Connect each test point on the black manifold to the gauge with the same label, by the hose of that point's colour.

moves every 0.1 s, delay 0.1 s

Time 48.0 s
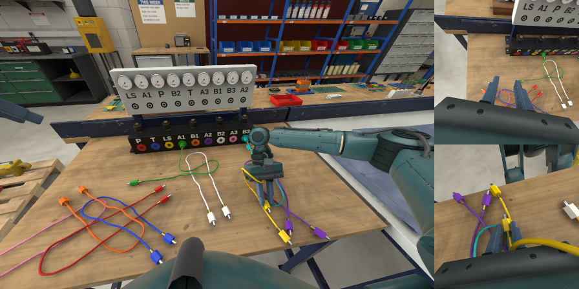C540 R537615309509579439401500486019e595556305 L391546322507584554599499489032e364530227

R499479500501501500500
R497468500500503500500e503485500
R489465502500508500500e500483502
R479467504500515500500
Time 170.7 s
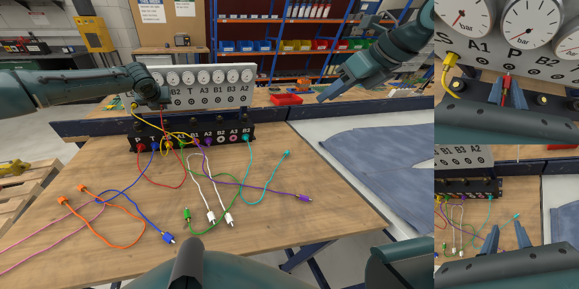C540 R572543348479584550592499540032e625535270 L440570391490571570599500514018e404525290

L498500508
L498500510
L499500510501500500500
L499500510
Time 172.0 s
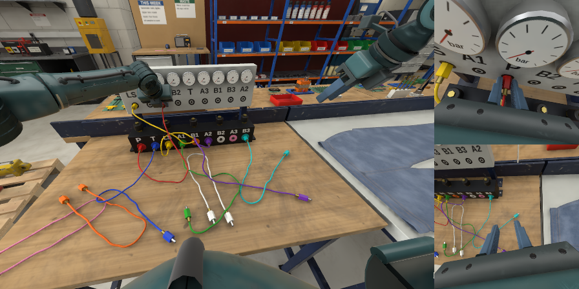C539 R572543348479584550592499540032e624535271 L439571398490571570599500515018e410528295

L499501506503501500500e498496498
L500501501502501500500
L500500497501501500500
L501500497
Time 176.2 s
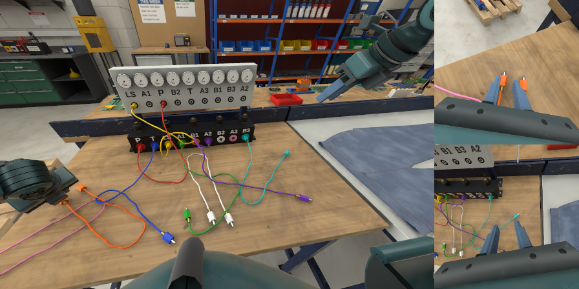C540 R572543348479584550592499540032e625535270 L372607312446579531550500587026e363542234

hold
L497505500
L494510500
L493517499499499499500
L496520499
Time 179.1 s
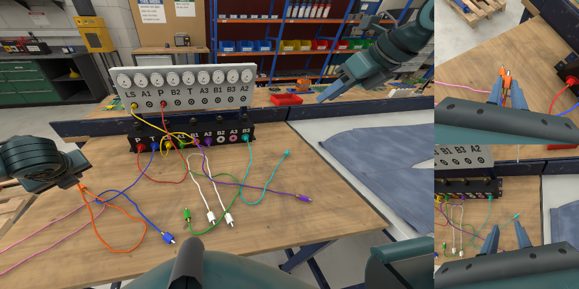C540 R572543348479584550592499540032e625535270 L391593319453578540565500576018e365537243

L561496521501517500500e520485543
L561496520501517500500e524487543
L562497520500516500500e528490544
L562497520500516500500e529491541
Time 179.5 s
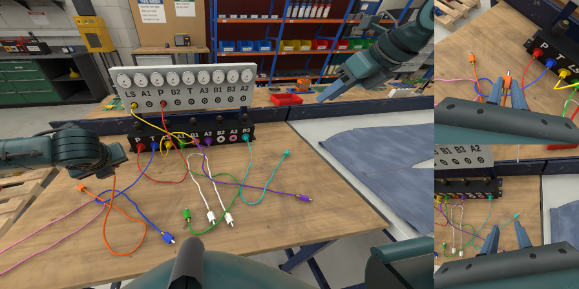C540 R572543348479584550592499540032e625535270 L416590328463578551581500558018e374531262

L562497520500517500500e531494538
L562497519501517500500e533495535
L561497518501516500500e534496532
L559499518500516500500e535499529
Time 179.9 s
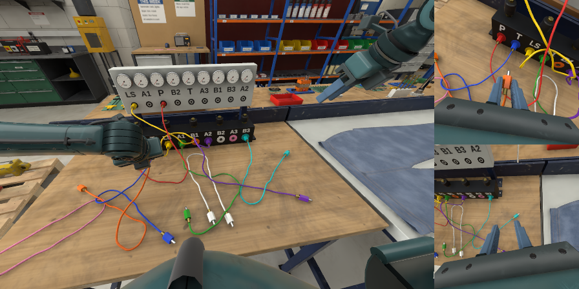C540 R572543348479584550592499540032e625535270 L446589337478578559594500535018e391528282

L555501518500515499500e534501525
L542510517501511499500e526505519
L528518516501508500500
L513527516500504500500
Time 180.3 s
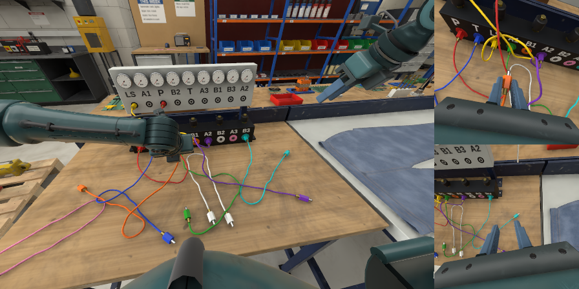C540 R572543348479584550592499540032e624535270 L465590344489578562598500518018e401528289

L505531516
L501531516
L501527517
L503520519
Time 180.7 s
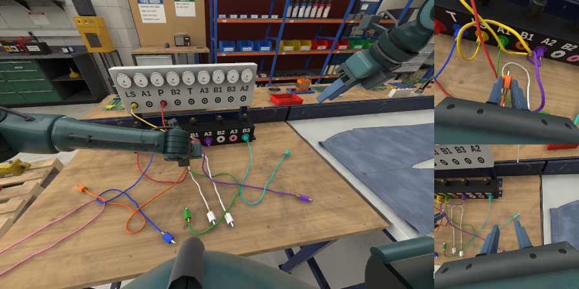C540 R572543348479584550592499540032e625535270 L469604351491578562599500515018e407538294

L504514520e512507506
L507507521
L508502523
L507500523
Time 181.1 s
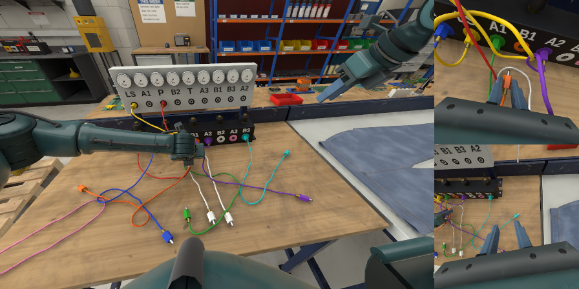C540 R572543348479584550592499540032e624535270 L471609360490578562599500515018e412541296

L505500523
L503500521
L502500517
L500499512
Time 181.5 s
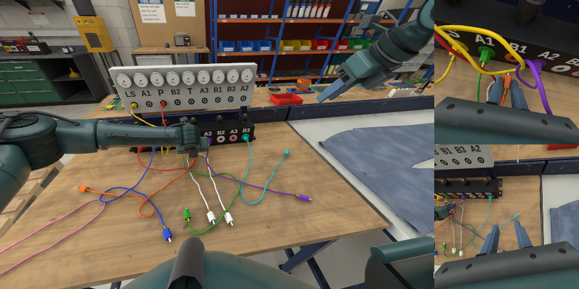C540 R572543348479584550592499540032e625535270 L473609368491578562599500515018e416542298

L500499508501499500500
L500500504
hold
hold
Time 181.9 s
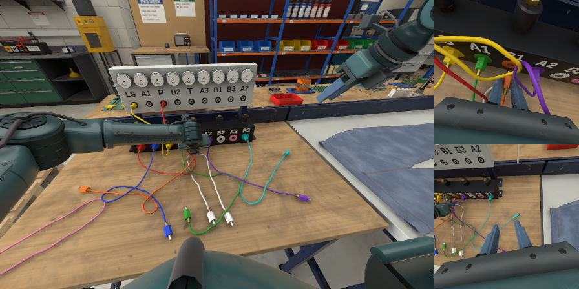C540 R572543348479584550592499540032e624535270 L473609372490577563599500515018e418543298

hold
hold
L500500502
L500499504
L499499507500501499500e503496501
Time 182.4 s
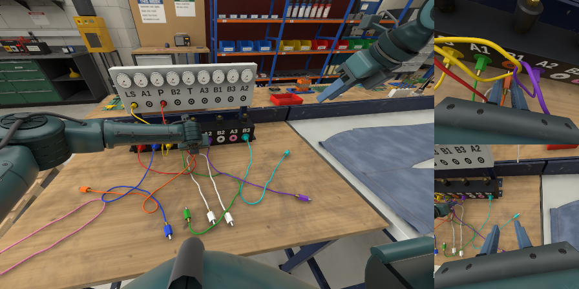C540 R572543348479584550592499540032e625535270 L473609372490577563599500515018e418543299

L499499509e503497501
L499499510
L499500510
L498501510
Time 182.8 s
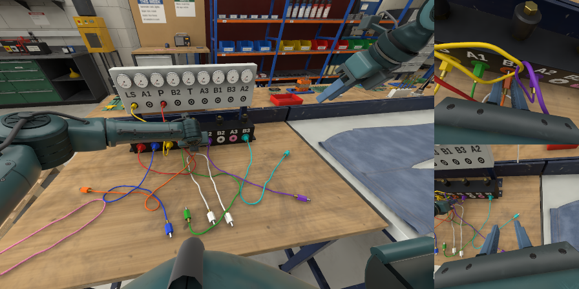C540 R572543348479584550592499540032e625535270 L472609375491578562599499514018e419543299

L498501513501500500500
L497501515502500501500
L497502516503500501500
L497502518
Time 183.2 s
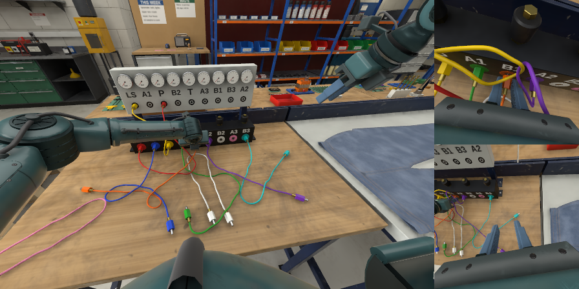C539 R572543348479584550592499540032e625535271 L472609378491578562599500515018e421544300

L497503518
hold
L497502516503501499500
hold
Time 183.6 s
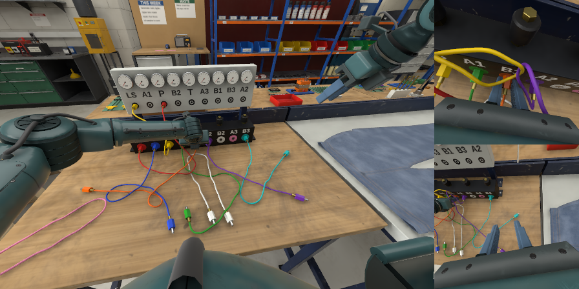C539 R572543348479584550592499540032e625535271 L472609379490578562599501515018e422545301

hold
L498502511
L498501506502501500500
L499500501501501500500
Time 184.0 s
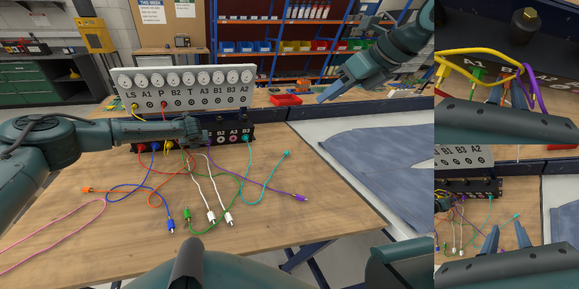C539 R572543348479584550592499540032e625535271 L472609379491578562599500515018e421544300

L500500498500501500500
L500499497
L500499497500500500500
hold
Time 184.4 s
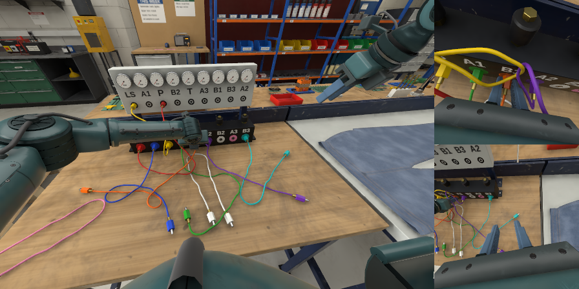C540 R572543348479584550592499540032e625535270 L472609378491577563599500514018e420544299

hold
L500499497500500500514
hold
hold
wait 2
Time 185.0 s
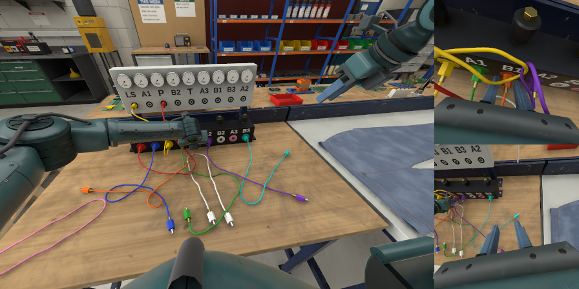C540 R572543348479584550592499540032e625535270 L472609377491577563599500514032e420544299

hold
hold
L501496496
L502489491
L503479484e491483496
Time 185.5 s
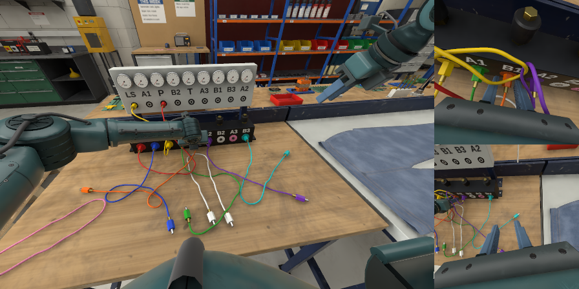C540 R572543348479584550592499540032e625535270 L472609377491577563599500514032e419544299

L503471478e490476495
L502464476
L503462476
L503464475
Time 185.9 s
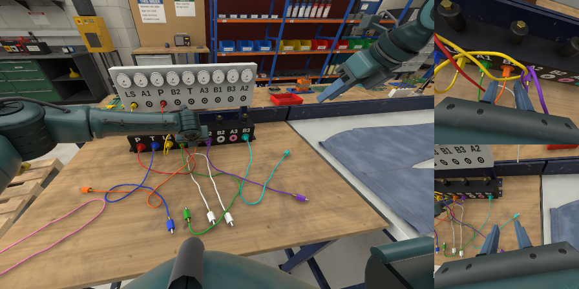C540 R572543348479584550592499540032e624535270 L473597369491577563599500514032e415535297

L504468476
L503478480
L502488485
L501495492
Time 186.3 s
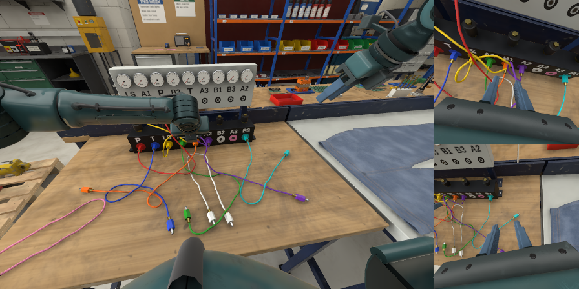C540 R572543348479584550592499540032e624535270 L475584358491577563599500514032e411527294

hold
hold
hold
B495500500
B483501500
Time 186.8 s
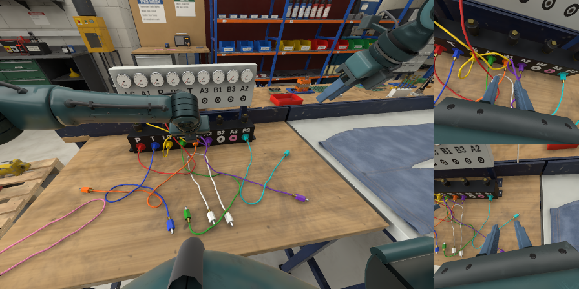C540 R572543348479584550592499540032e625535270 L475583357491577563599500514032e411527293

B467502500
L500498497500500500500 B456502501
L500498498 B455502501
B464502501
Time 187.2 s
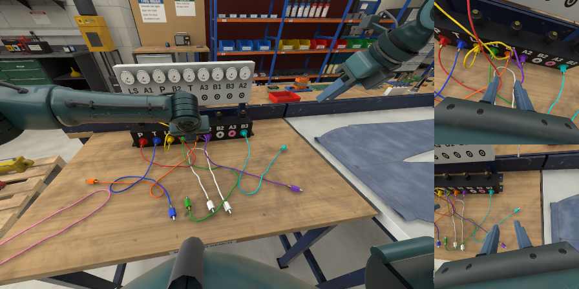C540 R572543348479584550592499540032e625535270 L475583357491578563599500514032e412527294

B480501500
hold
hold
hold
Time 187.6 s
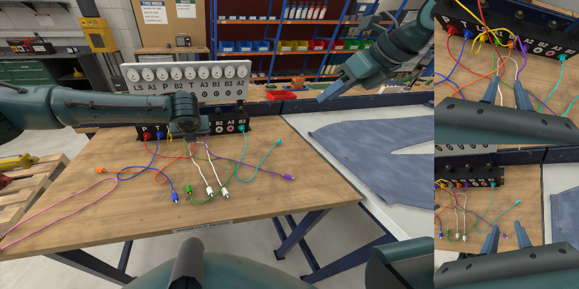C540 R572543348479584550592499540032e624535270 L475583357491578563599500514032e411527294

hold
hold
hold
L500503493500499500494
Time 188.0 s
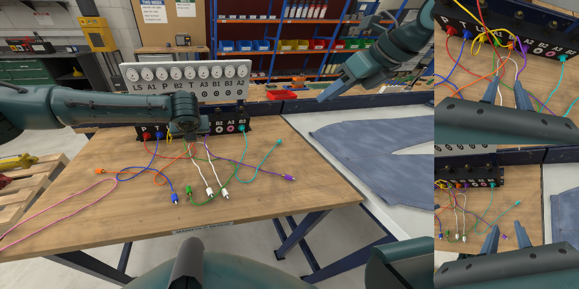C540 R572543348479584550592499540032e625535270 L475583357491578563599500514032e411527294

L500507483501497500500
L499513470501495500500
L499519459501494501500
L499522451501492501500e502503502
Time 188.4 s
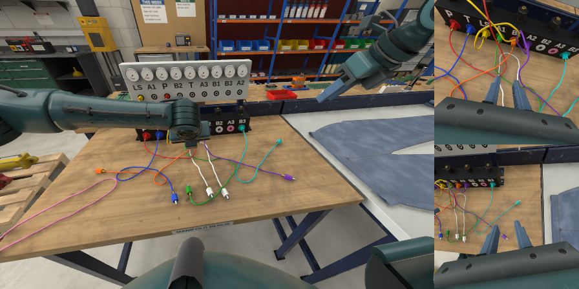C540 R572543348479584550592499540032e625535270 L475586348488577563598500519026e410529294

L499524447502492501500e507504504
L499525450502492500500
L498527456501493500500
L499527468500494500500
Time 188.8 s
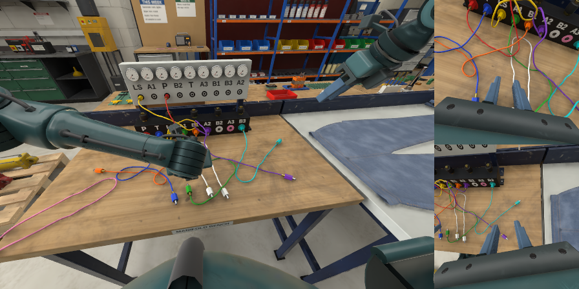C540 R572543348479584550592499540032e624535270 L474595330481575564596500528026e413530295

L500525480
L500518491
L500511498
L500505500
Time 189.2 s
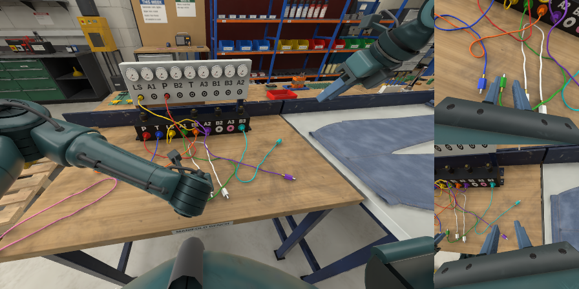C540 R572543348479584550592499540032e624535270 L474604320478574563594500533026e417537298

Le503498500
hold
hold
hold
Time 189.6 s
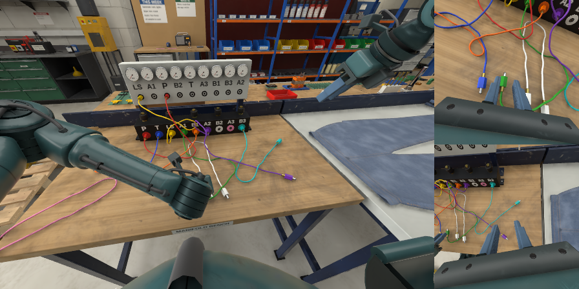C540 R572543348479584550592499540032e624535270 L474605320478575563594500533026e417537298

Re501495498 L497505503501499500500
L495510505
L496517504500499500500
L497521502
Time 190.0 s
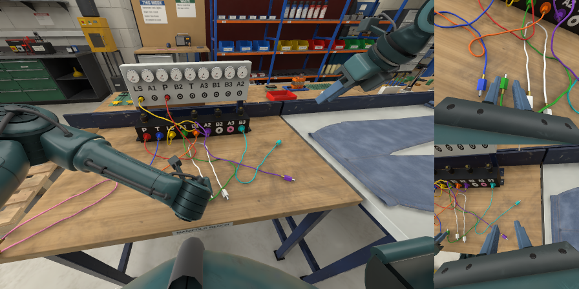C540 R572544348479584550592499540032e625535270 L473610321477574563594500534026e417539298

L499517502
L499511501
L500505500
hold
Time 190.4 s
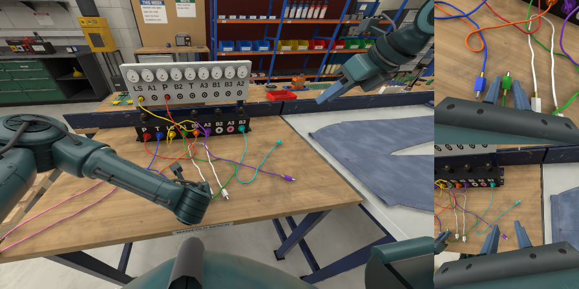C540 R572544348479584550592499540032e625535270 L472616322477574563594500534026e417544298

hold
L500500500500500500474
hold
hold
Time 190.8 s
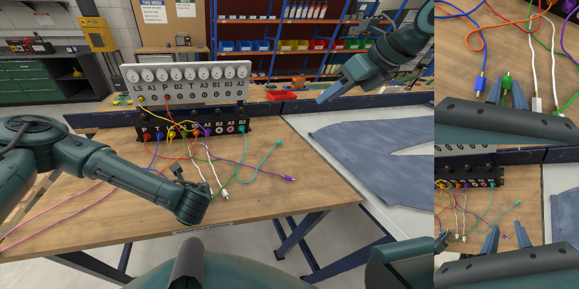C540 R572544348479584550592499540032e625535270 L472616322477574563594500534018e417544298

hold
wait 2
L500494500
L500486500e500490499
L500476500e498483498
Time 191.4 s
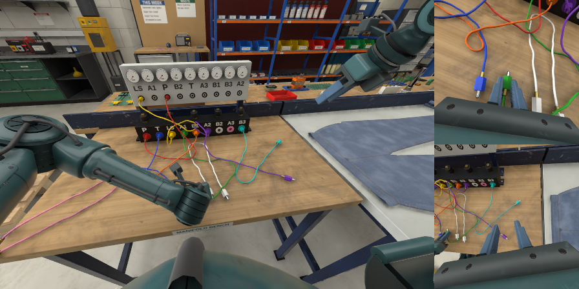C540 R572544348479584550592499540032e625535270 L472616322477574563594500534016e417544298

L500469501e497478497
L500472501e497483497
L500480500501500501500
L500491500
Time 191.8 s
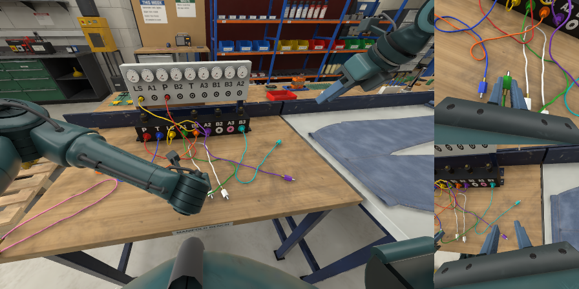C540 R572544348479584550592499540032e625535270 L473604322477574563594500535016e416536297

hold
hold
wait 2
B502500500
B510500500
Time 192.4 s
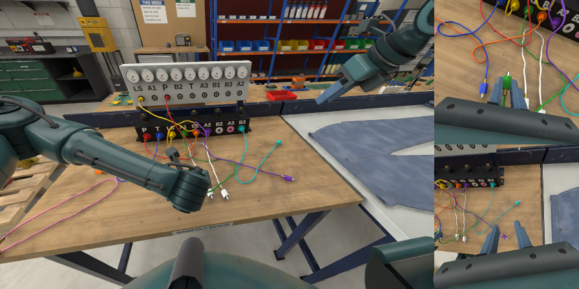C540 R572544348479584550592499540032e625535270 L473602322476574564594500535016e416535297

B525500500
B540500500
B548500500
B546500500
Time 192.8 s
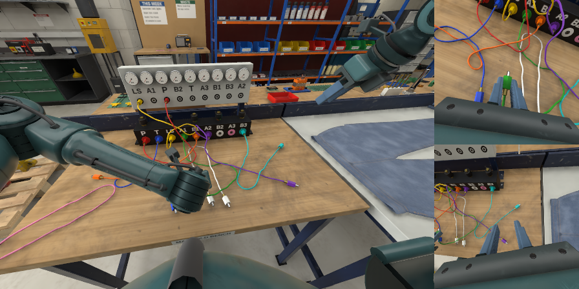C539 R572544348479584550592499540032e625536270 L473602322476573564594500534016e416535298

B536500500
B518500500
hold
hold
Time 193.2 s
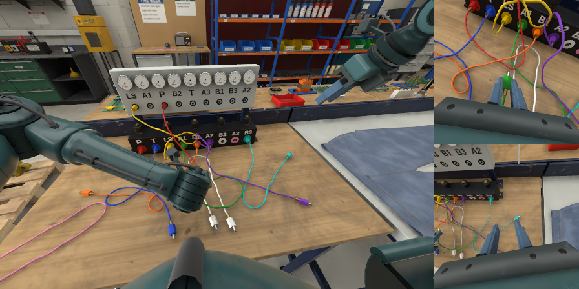C540 R572545348479584550592499540032e625535269 L473603322476574563594500534016e416535296

hold
hold
hold
hold
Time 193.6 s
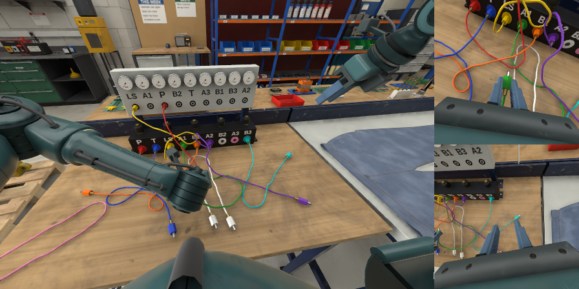C540 R572544348479584550592499540032e625535269 L473603322476574563594500534016e416535297

L496495505
L491489511500501500500
L483481521500503500500
L476475529500504499500
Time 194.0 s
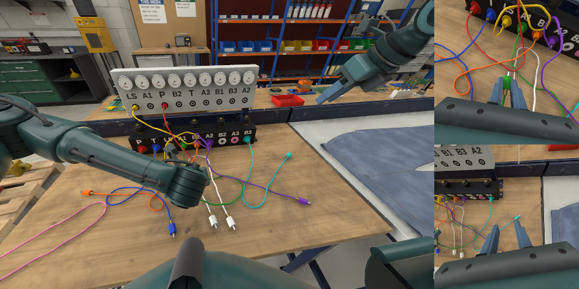C540 R572544348479584550592499540032e625535270 L471600324477574564594500534016e413534296

L471471536500504499500e465482478
L468470538500504500500e468484477
L467469541501505500500e472487477
L466470541501505500500e475490478
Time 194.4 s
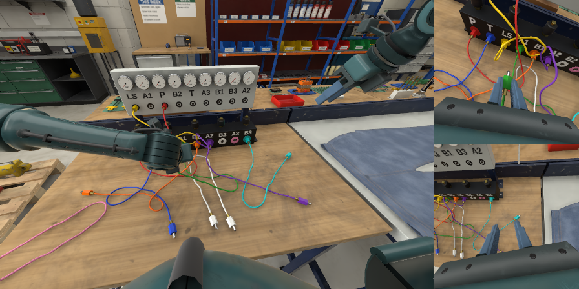C540 R572544348479584550592499540032e625535270 L459590338481574564596500529016e399527288

L467470541500504500500
L467470541500504500500
L467470541501505500500
L466471540501505501500
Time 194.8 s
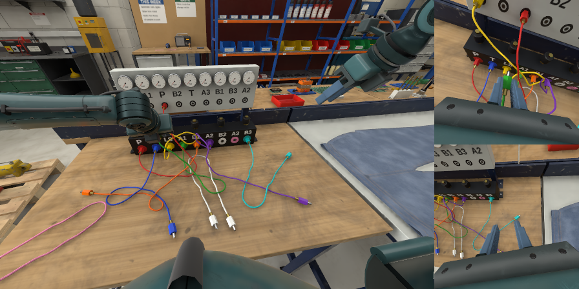C540 R572544348479584550592499540032e625535270 L445577355485574565597500523016e390524280

L467473540500504501500e498495496
L470477540500504500500e503495501
L477489538501503500500
L483502535501502500500
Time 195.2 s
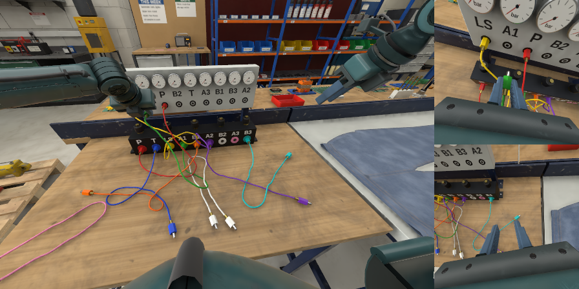C540 R572544348479584550592499540032e625535270 L432566372489575566599500516016e389522278

L490513530
L495517524
L498514516
L499508509
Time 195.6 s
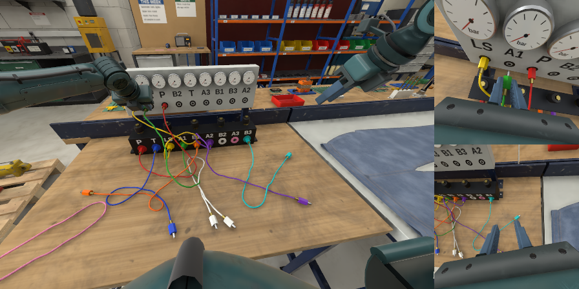C540 R572544348479584550592499540032e625535270 L426570384491574566599499514016e393527283

L500503503
hold
hold
hold
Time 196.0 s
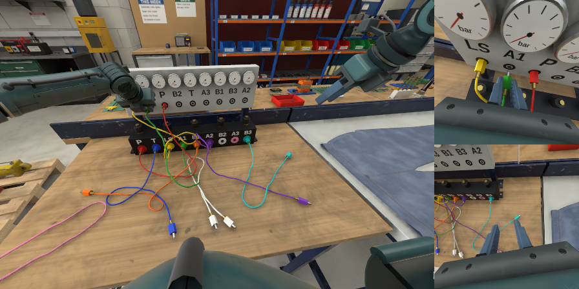C540 R572544348479584550592499540032e625535270 L426572387491574567599500514016e395528285

hold
L500501502
L499501505499500501500
L499501508
L499500510
L499501511
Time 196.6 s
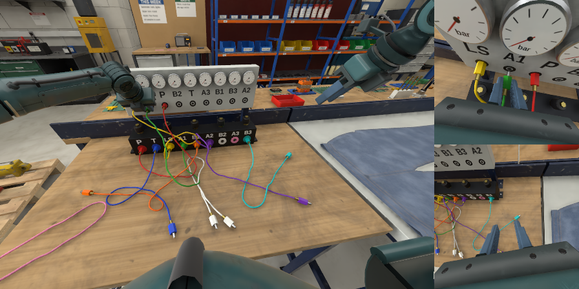C540 R572544348479584550592499540032e625535270 L426572389490575566599500514016e396529286

L498500512501500500500
L498502514502500500500
L497502516503500500500
L497503516
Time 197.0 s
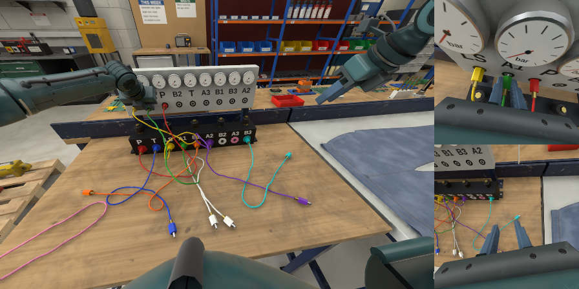C539 R572544348479584550592499540032e625536270 L426572392490575566599500515016e399530289

L497503517503500500500
L497503515
hold
hold
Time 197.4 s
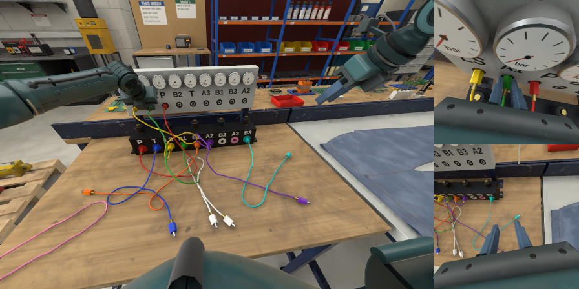C539 R572544348479584550592499540032e625536271 L425572394490575566599500515016e400531290

L498503510
L499502506502501500500e499497499
L499501501501501500500
L500501497
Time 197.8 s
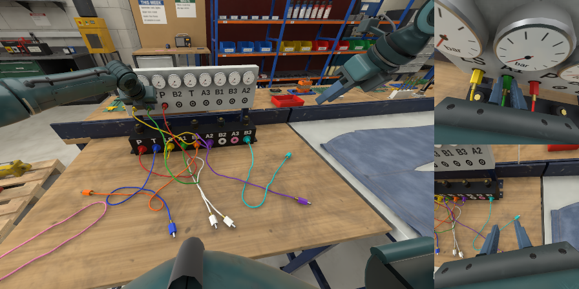C539 R572544348479584550592499540032e625535270 L425572393490575566599500515016e400530289

hold
L501500497
L501500497499500500500
hold
hold
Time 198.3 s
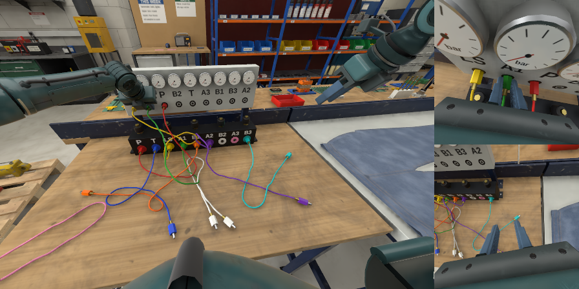C540 R572544348479584550592499540032e625535269 L425572392490574567599500515016e399529287

L500500497499500500516
hold
L500500497
hold
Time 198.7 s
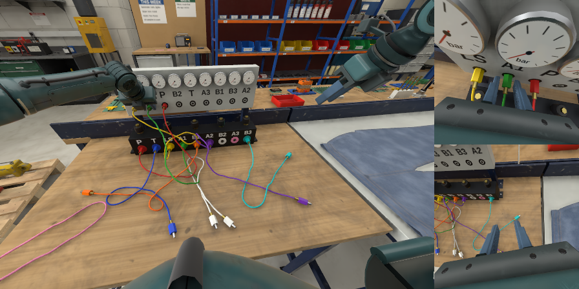C540 R572544348479584550592499540032e625535270 L426572392490574566599500515032e398529288

L500500500
hold
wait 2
L501496497500500500494
L502491492
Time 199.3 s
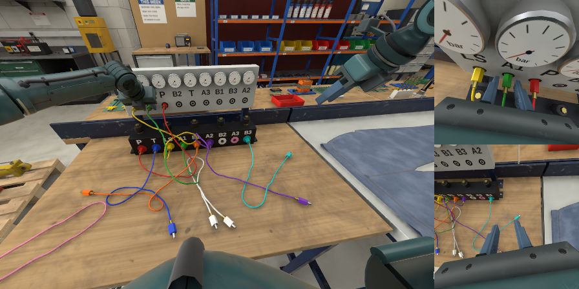C540 R572544348479584550592499540032e625535270 L426572392490574566599500515031e398529287

L506484485500503500500
L512481480500506500500
L524485477499514500500
L537494474499522500500
